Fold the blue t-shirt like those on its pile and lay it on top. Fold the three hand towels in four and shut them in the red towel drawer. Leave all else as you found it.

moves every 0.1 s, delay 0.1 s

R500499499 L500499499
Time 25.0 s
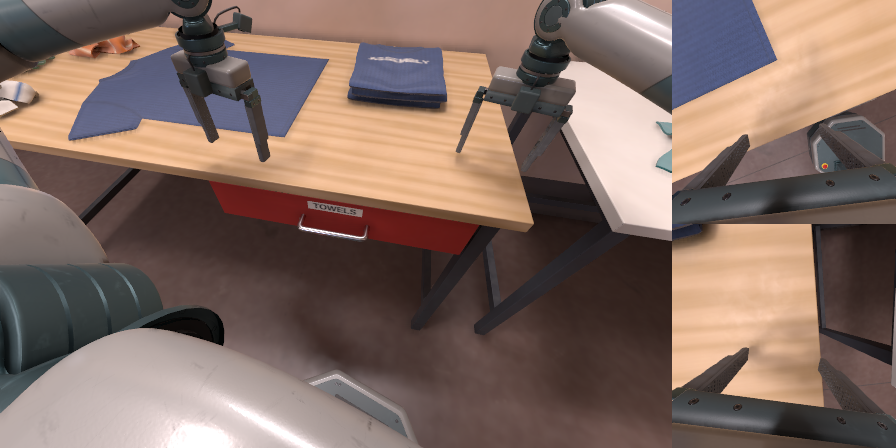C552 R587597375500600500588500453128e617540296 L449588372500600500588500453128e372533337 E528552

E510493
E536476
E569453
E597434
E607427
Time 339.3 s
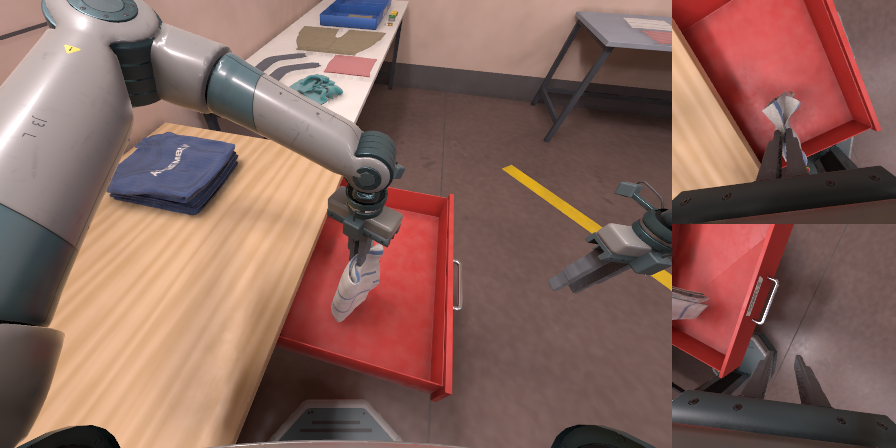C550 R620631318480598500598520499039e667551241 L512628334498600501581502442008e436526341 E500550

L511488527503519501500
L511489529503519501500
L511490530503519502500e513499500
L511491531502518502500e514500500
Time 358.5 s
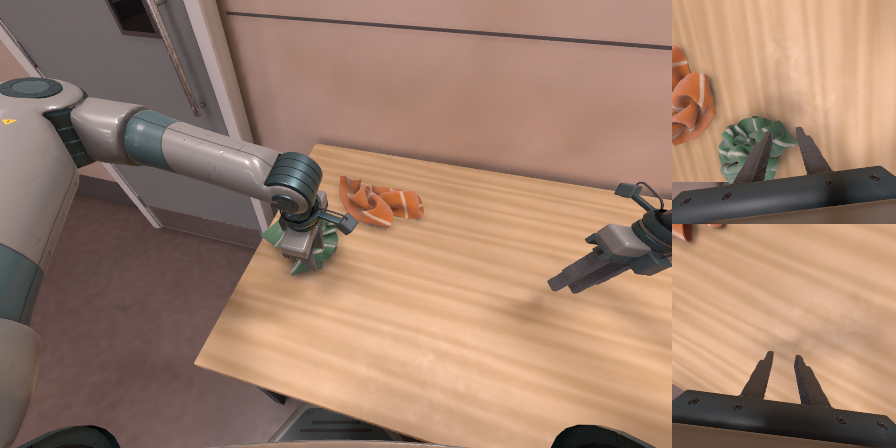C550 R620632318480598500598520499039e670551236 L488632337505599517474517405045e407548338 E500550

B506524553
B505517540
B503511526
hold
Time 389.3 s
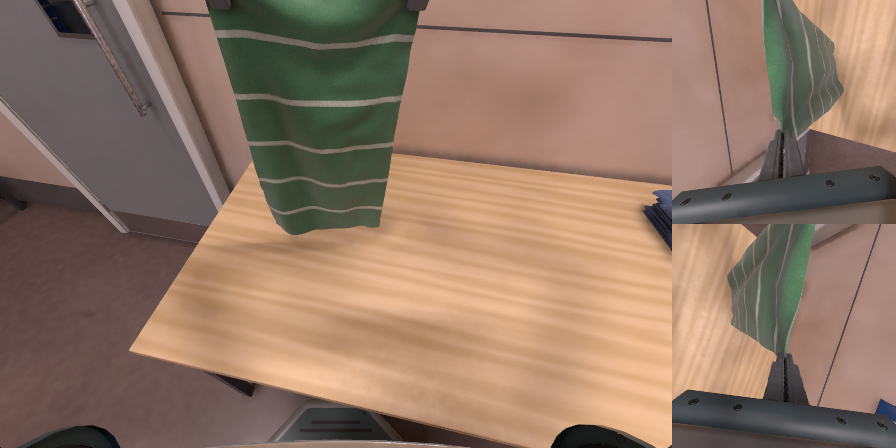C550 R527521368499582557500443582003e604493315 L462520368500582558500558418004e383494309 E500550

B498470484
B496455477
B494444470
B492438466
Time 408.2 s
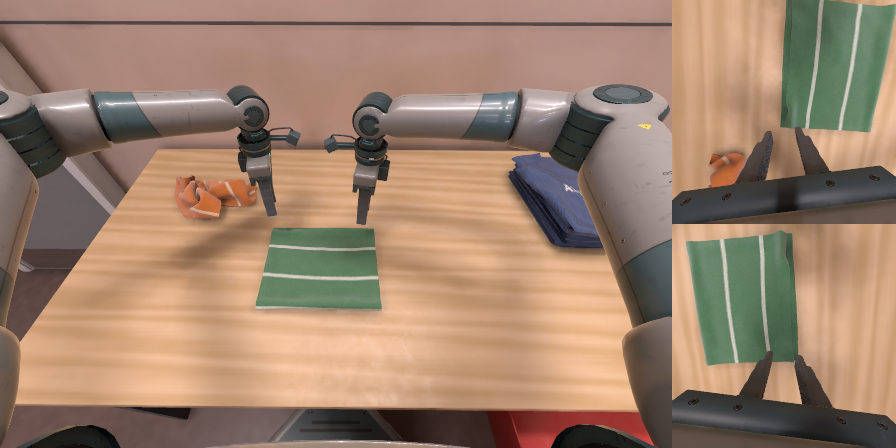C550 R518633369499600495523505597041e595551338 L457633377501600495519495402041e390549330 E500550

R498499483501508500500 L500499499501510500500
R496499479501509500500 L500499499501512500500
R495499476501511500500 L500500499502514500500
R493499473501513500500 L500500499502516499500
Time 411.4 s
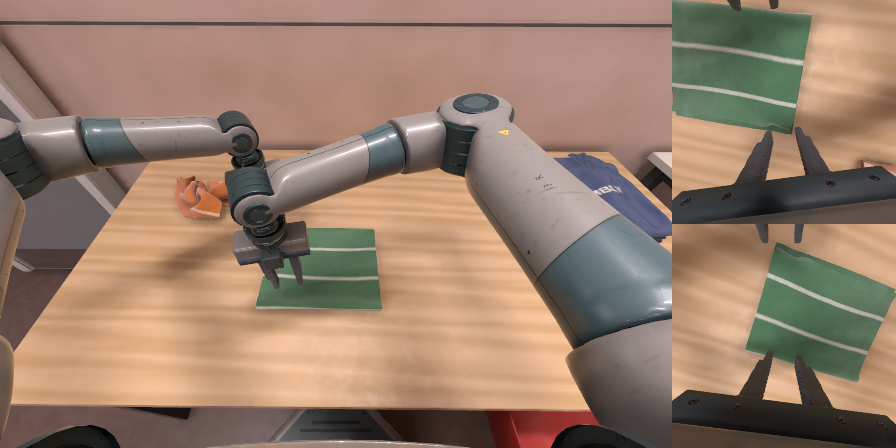C550 R473637324506600501599494514041e552556343 L458641373510599502404510475041e383555325 E500550

R471516496500509497500e462512493 L503510491501516499500
R474517497500507497500 L503509492500514499500
R477516498501507497500 L503508493500513499500
R481514499501505498500 L502506494500510499500
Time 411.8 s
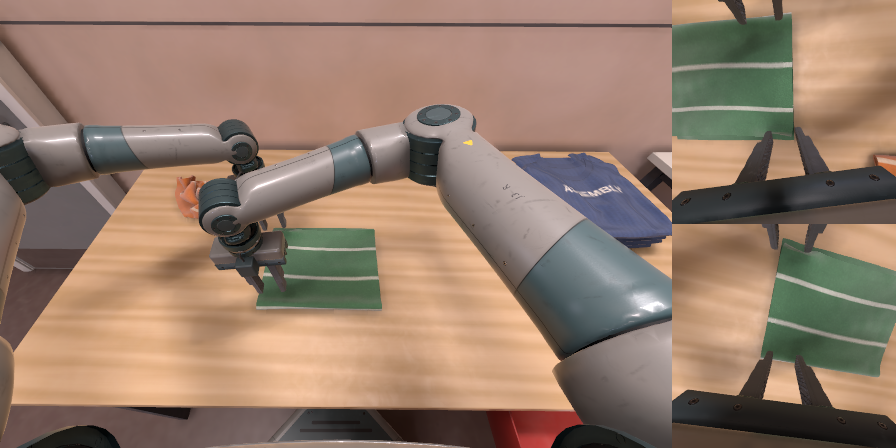C550 R464642323510599500599490504041e540559341 L459645370511599501401511492041e382557325 E500550

R485511499501504499500 L502504495501508499500
R490507499 L501502496501505499500
hold
R499500499500501500500 L501500499500501500500
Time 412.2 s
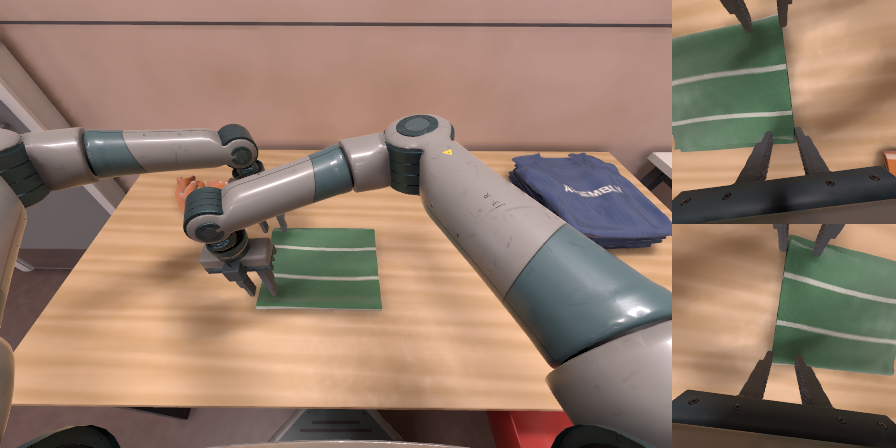C550 R459646323512599500599488499041e533562339 L459646369512599500401512501041e381559324 E500550

L501499499
R501499499
hold
R501501499 L501501499e503500502
R501505499 L500504499e503500502
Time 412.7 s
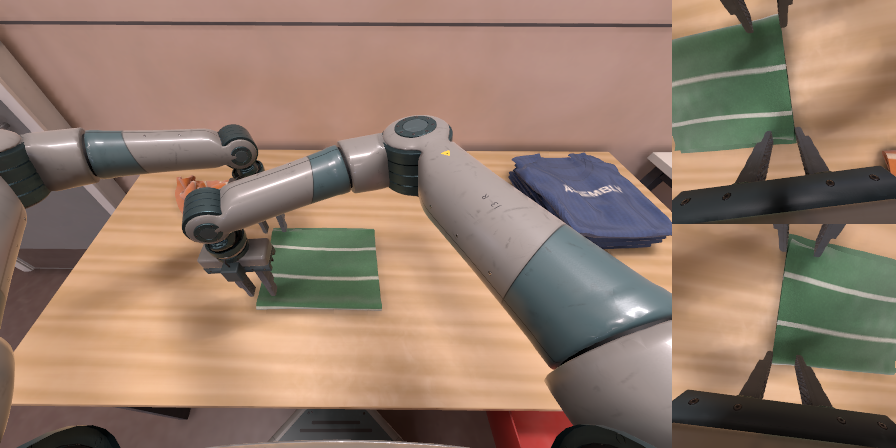C550 R458646323512599500599488498041e532562338 L459646369512599500401512501041e381559324 E500550

R501509499 L500508499
R500512499 L500511499
R500513499 L499513499
R500514499 L499514499
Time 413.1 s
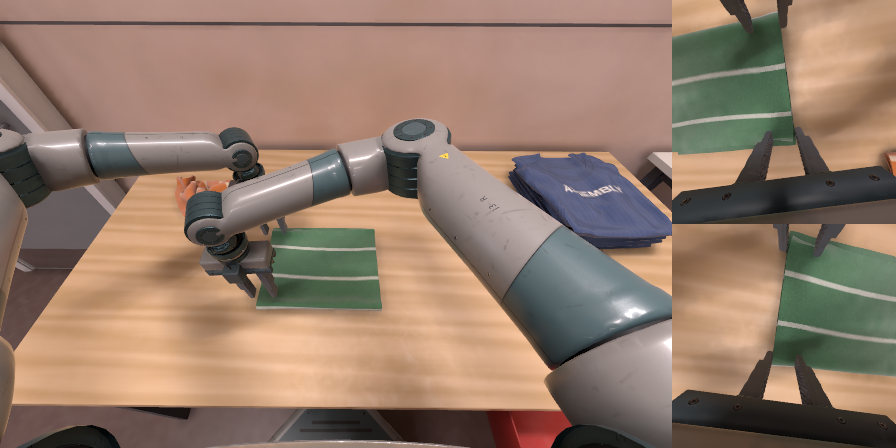C550 R458649323512599500599488498041e532564338 L459649369512599500401512501041e382559324 E500550

R500514499 L499514499
R500513499 L499513499
R500510499 L500510499
hold
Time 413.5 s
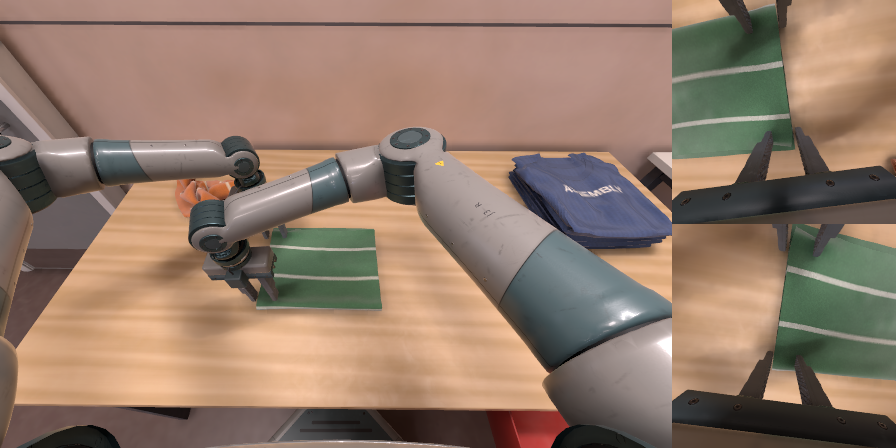C550 R458653323512599500599488499041e531567338 L458653369512599500401512501041e382562324 E500550

hold
hold
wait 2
R501501499 L501501499
R501502499 L501502499
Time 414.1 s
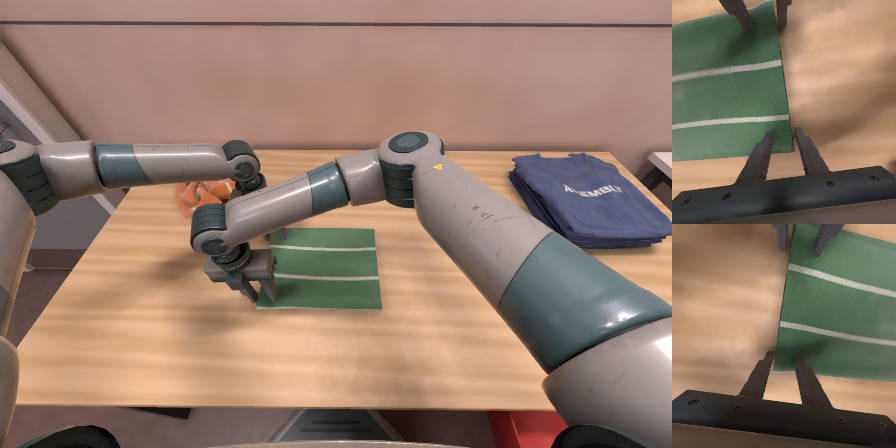C550 R458655323512599500599488498041e531568337 L458655369512599500401512501041e382563324 E500550

R502503499 L501503499
L501503499
R502502499
hold
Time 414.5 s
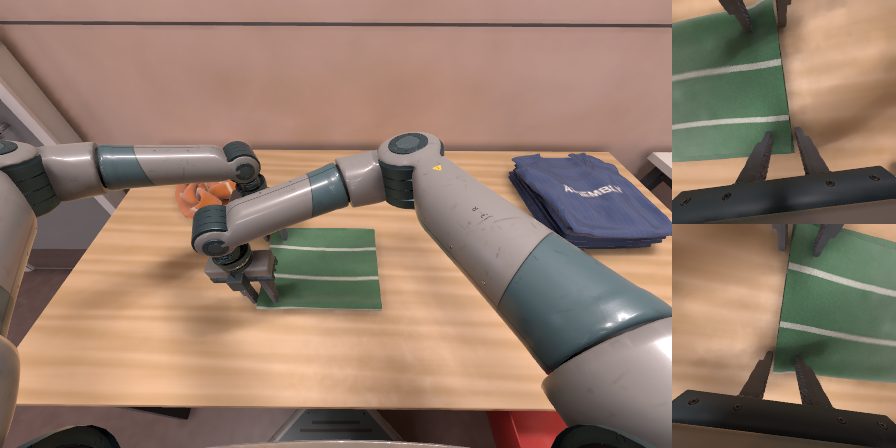C550 R458656323512599500599488499041e531569337 L458656369512599500401512501041e382563324 E500550

R501501499
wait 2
R502501499500499499494 L502502499499500500495
R503501499 L503502499499500499500
R504501499500500498495 L504501499499500498494
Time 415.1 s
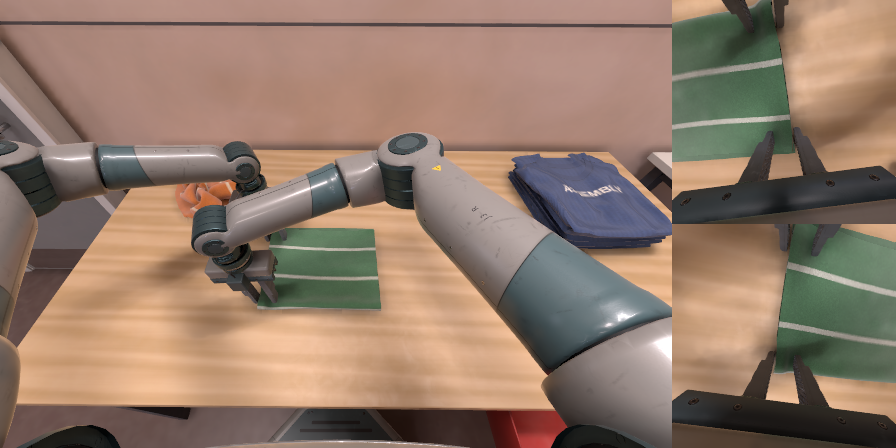C550 R458656323513599500599487499035e531569337 L458656369513599500401513501036e382563324 E500550

R505501499500500498500 L504501499500500498500
R505501499500500498495 L504501499500500498494
R505501499500500498500 L505501499500500498500
R505501499500500497494 L505501499500500497495
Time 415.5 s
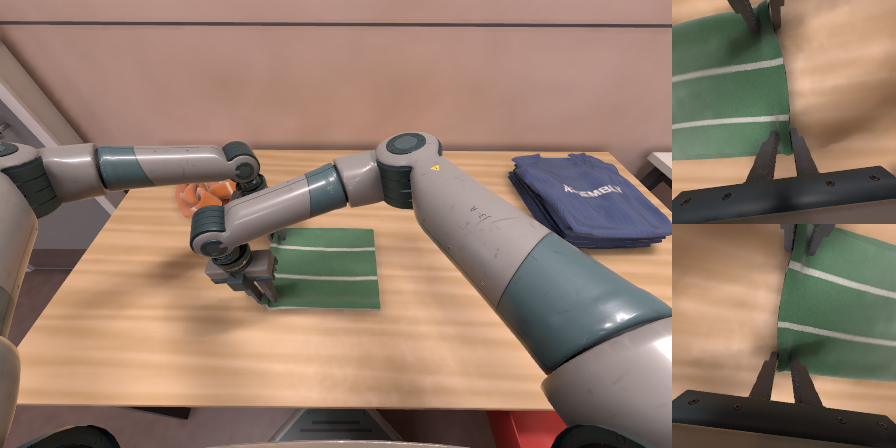C550 R459656323515599500599485499025e530569337 L459656369515599500401515501024e382564324 E500550

R505501499500500497500 L506501499
R505501499500500497495 L505501499500500497495
R505500499 L506501499
R505501499500500498494 L505501499500500497495
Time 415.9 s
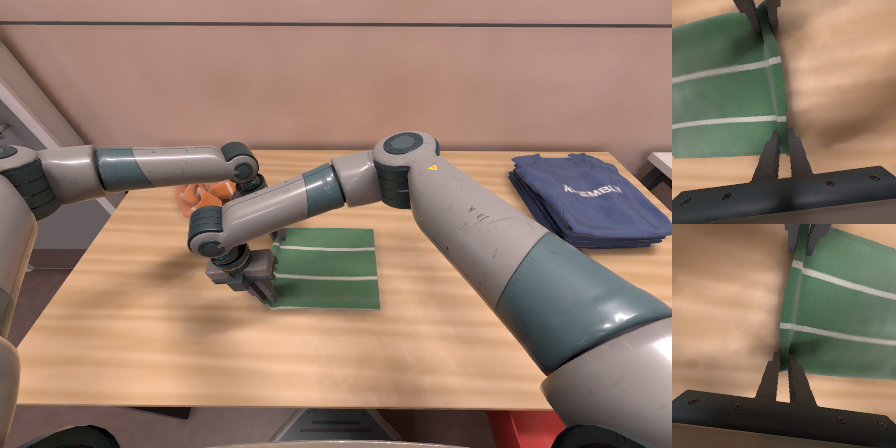C550 R460656323518598500598482499015e529568337 L460656369518598499402518501015e381565324 E500550

R506501499500500497500 L506501499
R505501499500500497494 L505501499500500497493
R504500499500500497500
R503501499500500497495 L503501499500500497494
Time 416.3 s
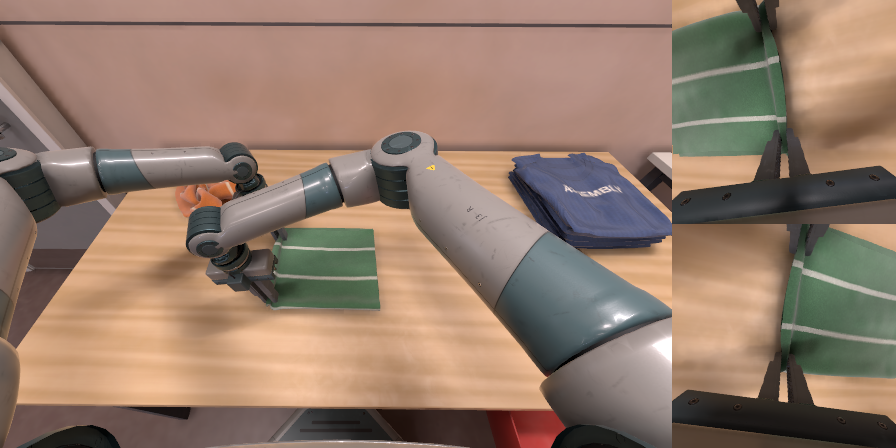C550 R462656323521598500598479499011e528568337 L462656369521598499402521501011e381566323 E500550

R503501499500500497495 L502501499500500497494
R502502498500500498495 L502501499500500498495
hold
hold
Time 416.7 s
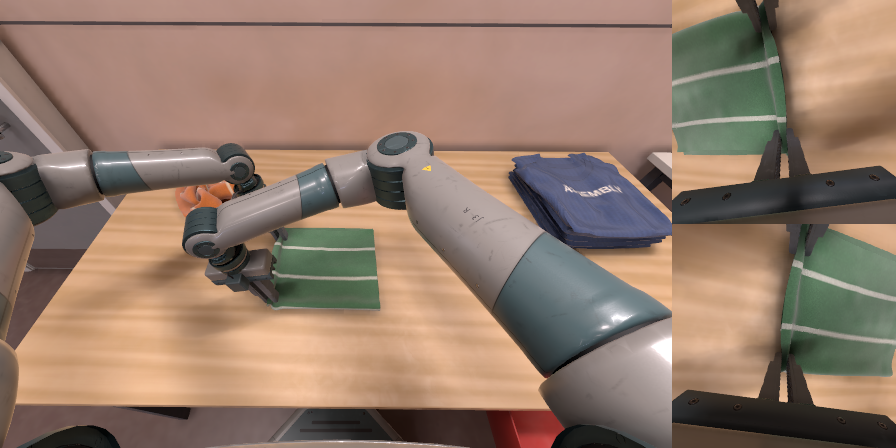C550 R462656323524597501597476499010e527568336 L462656369524597499403524502011e380566322 E500550

L502502499
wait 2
R503497499499500500500 L503497499500499500500
R505491498498500500500 L505492499
R507485499 L507485499501499500500
R509479499 L509478499
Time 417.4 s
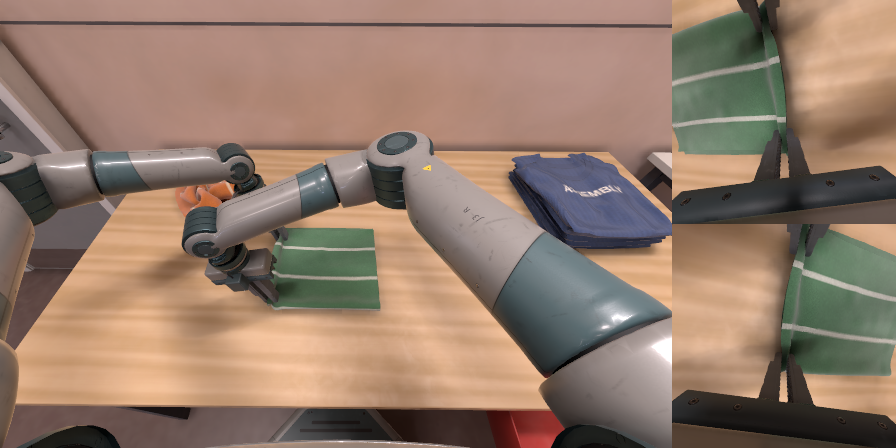C550 R462655323524597500597476499010e527567336 L463655369524597499403524501011e380566322 E500550

R511473499 L511472499501500501500
R513468498500500501500 L512468499
R515464498 L515464499
R516462499500500501500 L516461499500500501500
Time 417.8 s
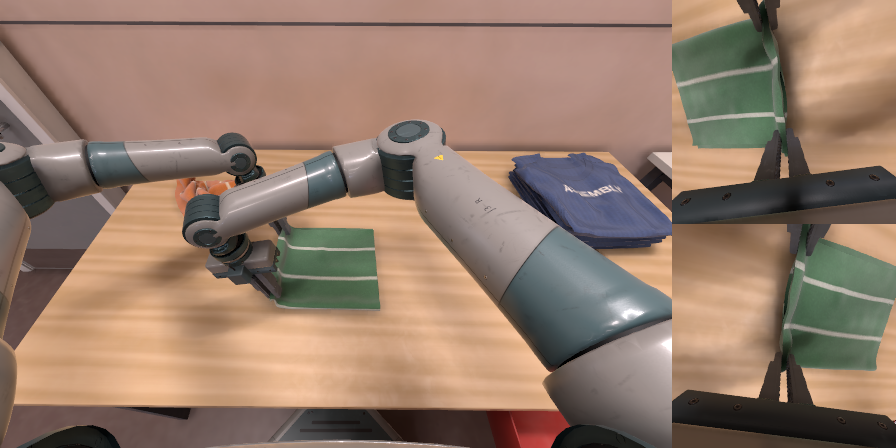C550 R465648323524597499597476499010e531563338 L466648369524597500403524501011e381563323 E500550

R518460500 L518460499500500502500e512478510
R518460499500500501500 L519459499e516476512
R520459499 L520460499e515475511
R520460498500500501500e522473505 L520459498e515478510
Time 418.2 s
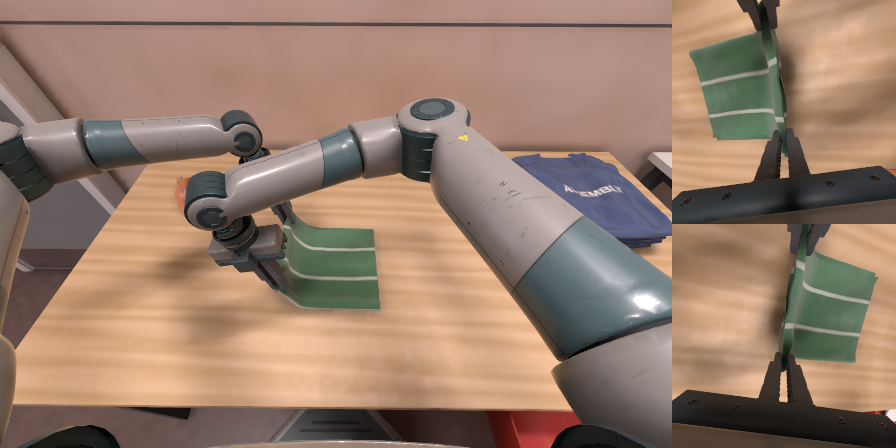C550 R470636323522597499597478499010e537556340 L471636369522597501403522501011e384556326 E500550

R522459499500500501500e514482503 L521459498500499501500e517478510
R524458499500500501500e527473504 L522458498499499502500
R527458499499499501500e529473503 L524458499500498502500
R530458499499497502500 L525457499500497502500
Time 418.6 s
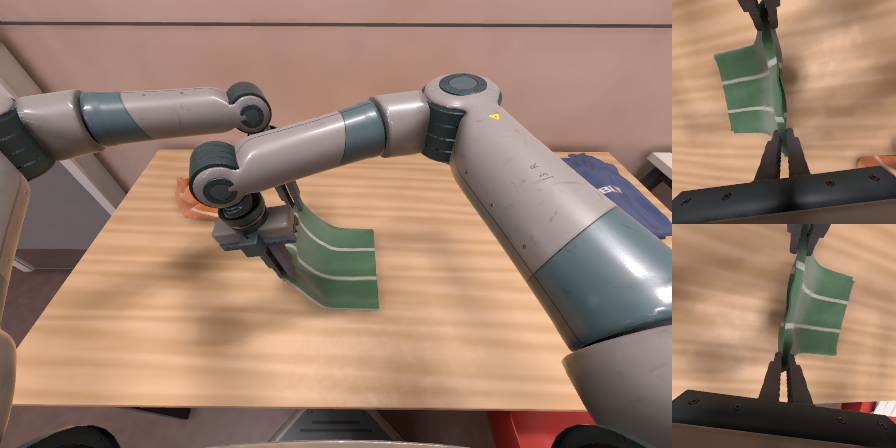C550 R477623323521598500598479499010e544548342 L477623369521598500402521500011e388548329 E500550

R531458499499496502500 L525457499500496502500
R532458499500495501500 L524457498500495502500
R533459499500495501500 L523459498500494502500
R532461499500494501500 L521461498500494501500e521475506
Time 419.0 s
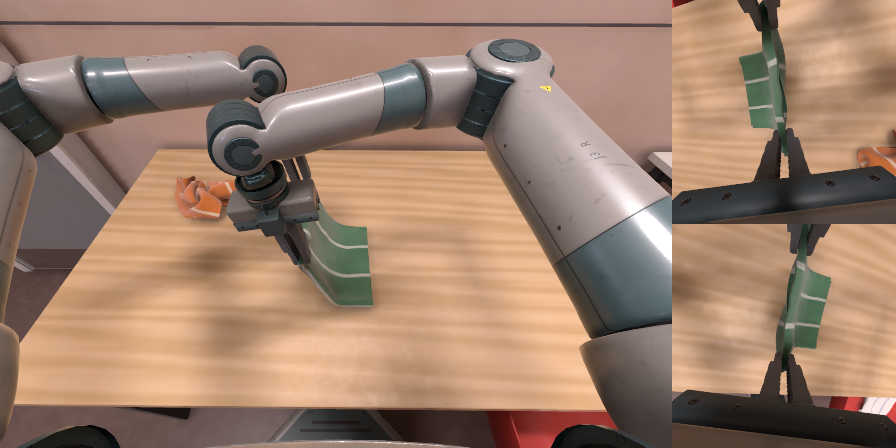C550 R486609323518598500598482503010e555538342 L484609369519598501402519497011e395540332 E500550

R530464499500493501500e534471495 L518464498500493501500
R528467499500492500500e530464492 L515467498500492501500
R526469500500490500500e527466491 L511469498500490500500
R525472501499488500500e527476492 L506471497500487500500
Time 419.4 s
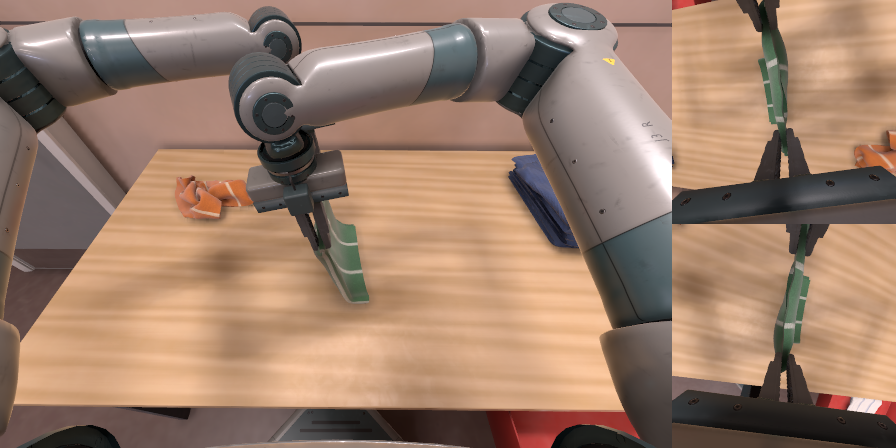C550 R495597323517598502598483511010e566529341 L490598368518598502402518489011e400532333 E500550

R526473502499484500500 L501473497500484500500
R528475504500481499500 L498475497500481500500
R529477506500478499500e532480489 L496477496500479500500
R529479508500477499500e533478487 L493478494500477500500
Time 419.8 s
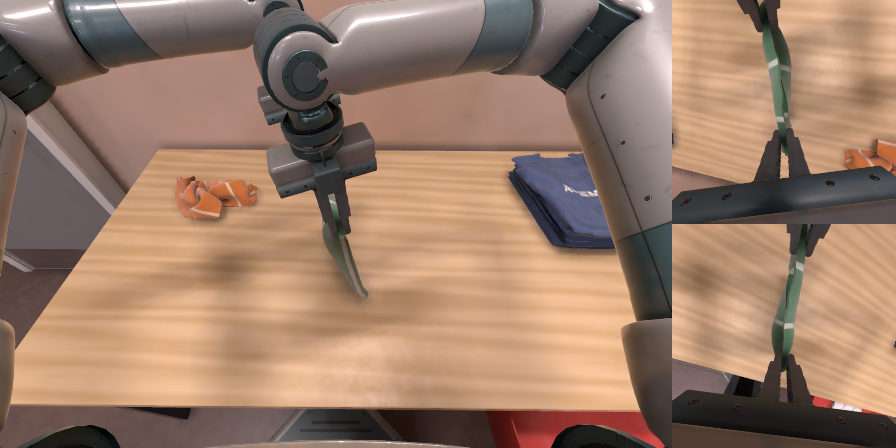C550 R504589324516599504595483526010e575522339 L491589368517598505405518474011e401526332 E500550

R527481510500476500500 L491481493499476500500
R524484510500476500500 L489484491499475500500
R521488512500477500500 L488489491499476500500
R518492513500477500500 L488492491500477501500
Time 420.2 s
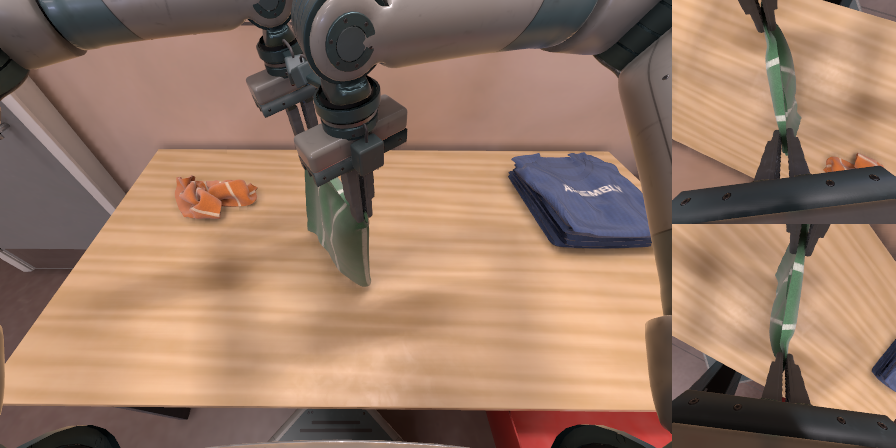C550 R512582327515599508585483550005e585516335 L489582366516598509415518450011e399521330 E500550

R515494513500478499500 L488494490500478501500
R513496513500478499500 L488495489500478501500
R513496513500478500490e520501494 L489496489500478500500e493489493
R512496515500478500500e522495491 L489496488500478500500
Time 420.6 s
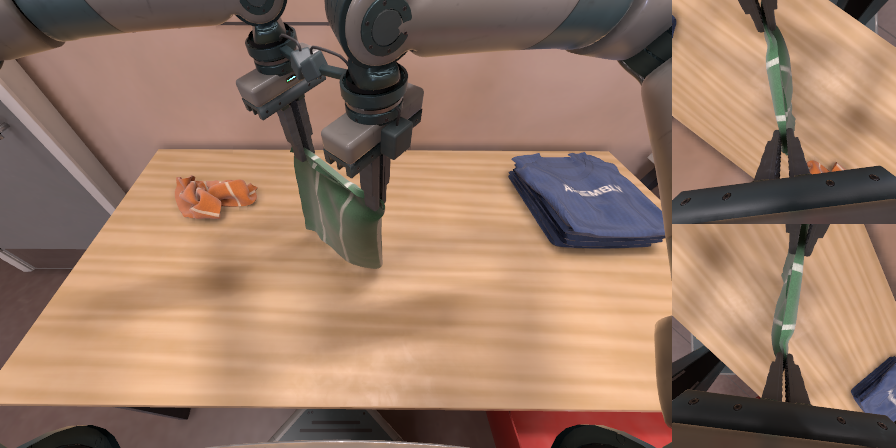C550 R517580331513599511570483570005e592518333 L485581364512598513431518430011e396517328 E500550

R511496516501478500500e521495491 L490496488500478500500
R510497516500478500500e519501493 L491496486500479500500
R509497517500478500500e518509496 L492497486500478500500
R508497518500478500500e516511497 L492498486499478500500
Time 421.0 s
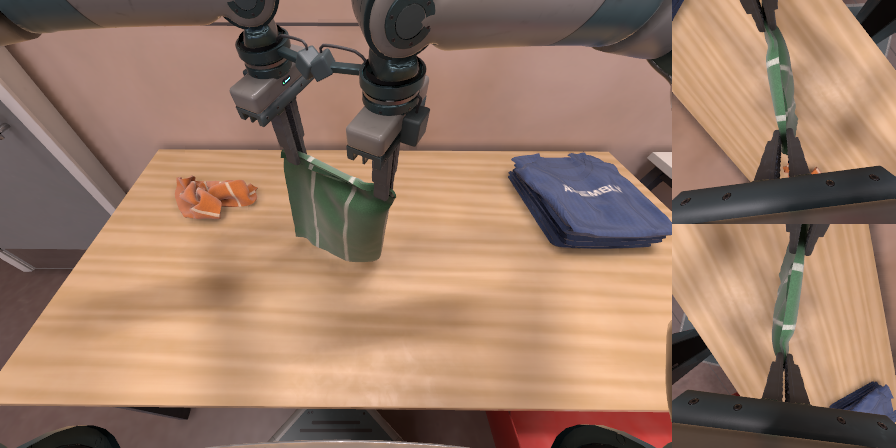C550 R521580337510599514551483584005e599517331 L481580360509598516450518415011e394514325 E500550

R507497518500478500500 L493498486499478500500
R506498518501478500500 L495497486499479500500
R505498518501479500500 L496498485500480501500
R504498517501480500500 L497498486500481501500
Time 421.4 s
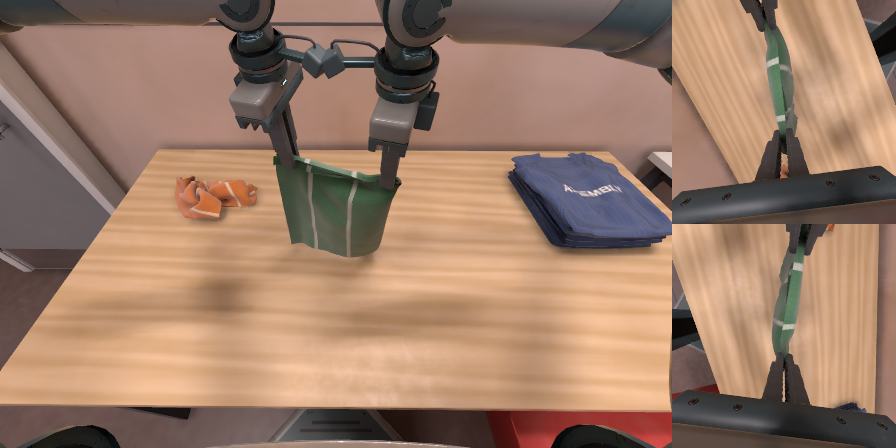C550 R523579343506599516529483594005e604520330 L479579356506598517472518406010e393511324 E500550

R503498515500482500500 L498498487500482501500
R502499513500484500500 L499499489500484500500
R501499511500487500500 L499499491500487500500
R500499508500490500500 L499499492500490500500
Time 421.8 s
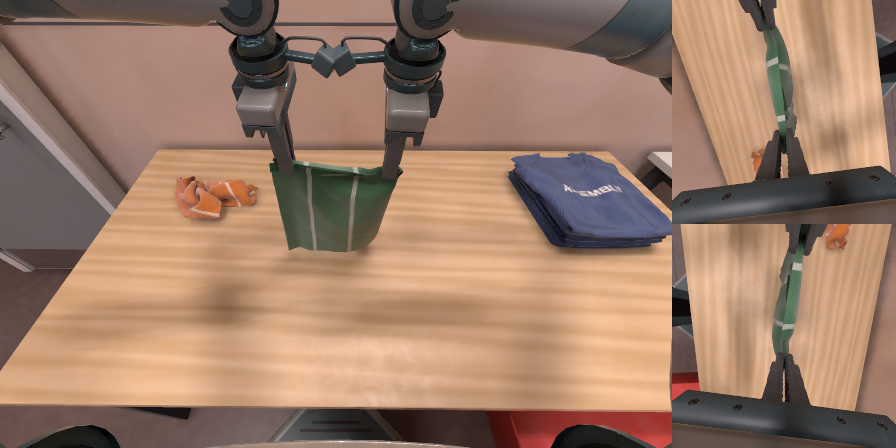C550 R524579348502599516509483598005e606523329 L478579352501598518492518402010e394508323 E500550

R500499505500493500500
hold
hold
hold
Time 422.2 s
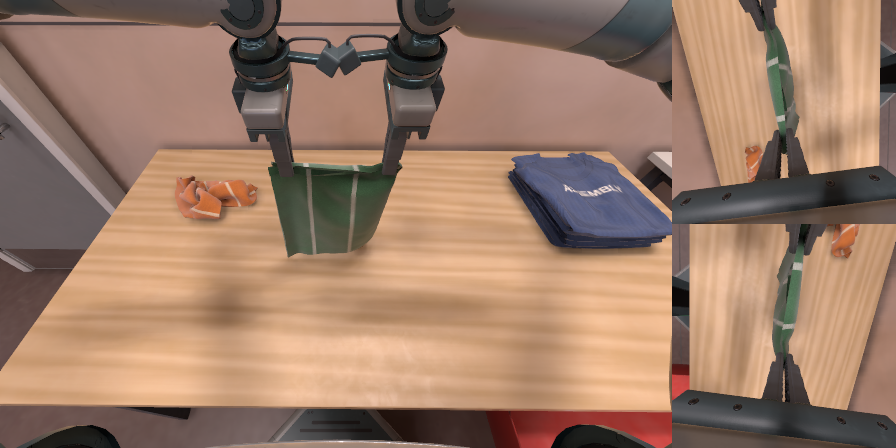C550 R524579351501599516500484599005e607524329 L478579350500598518500518402010e395507323 E500550

hold
hold
hold
hold
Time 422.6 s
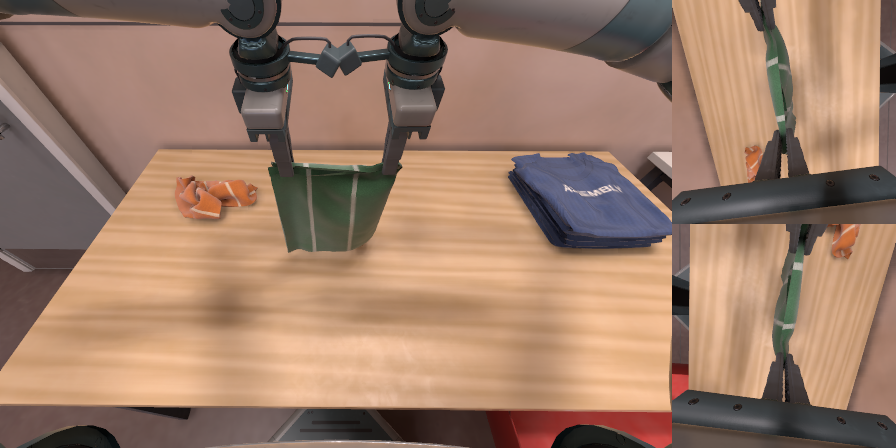C550 R524579351500599516500484599005e607524329 L478579350500598518501518402010e395507323 E500550

hold
hold
B500500497
B500500491
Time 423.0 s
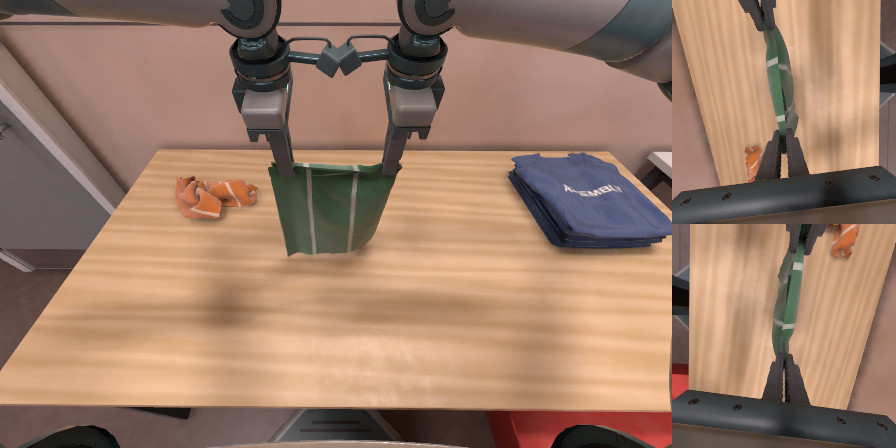C550 R524579351500599516500484599005e607524329 L478579350500598518500518402010e395507323 E500550

B499500484
B499501477
B499501470
B499501463
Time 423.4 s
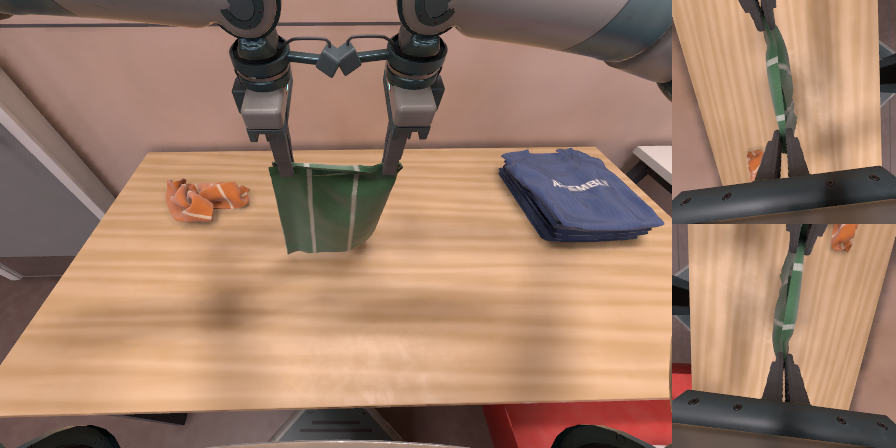C550 R524579351501599516500484599005e607524329 L478579350500598517500517402010e395507323 E500550

B499501456
B499501450
B498501444
B498502438
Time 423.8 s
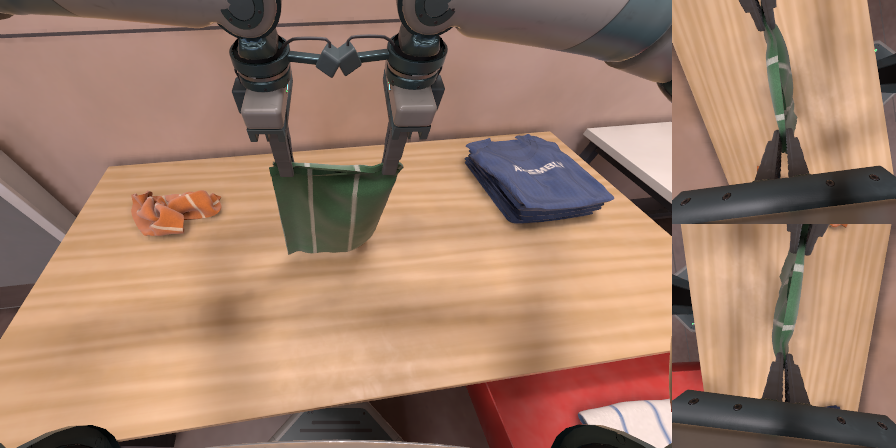C550 R524579351501599516499484599005e607524329 L478579350500598517501517402010e395507323 E500550

B498502433
B498502429
B497502425
B497502420
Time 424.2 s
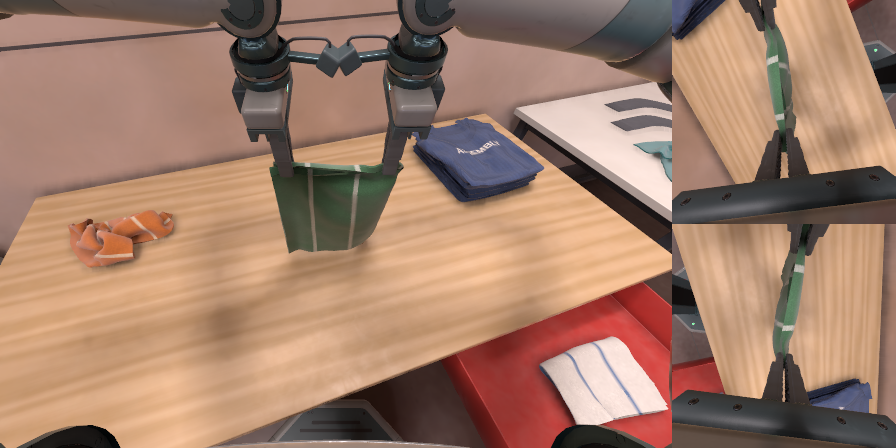C550 R524579351500599516499484599005e607524329 L478579350500598517501517402010e395507323 E500550

B498502417
B498502415
B497502413
R500499499500501500500 B497502412
